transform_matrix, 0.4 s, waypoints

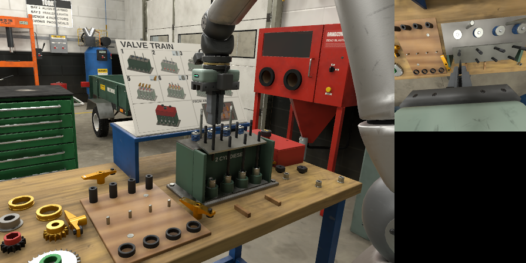R 506 -66 210, -1 0 -100, 1 -100 0, 7. Base. Camera -55 367 366, 80 -54 -26, -55 -83 4
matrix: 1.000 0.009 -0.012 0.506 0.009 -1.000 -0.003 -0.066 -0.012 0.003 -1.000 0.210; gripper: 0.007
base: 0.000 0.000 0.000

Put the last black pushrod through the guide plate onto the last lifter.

matrix: 1.000 0.008 -0.013 0.506 0.008 -1.000 -0.002 -0.066 -0.013 0.002 -1.000 0.170; gripper: 0.000
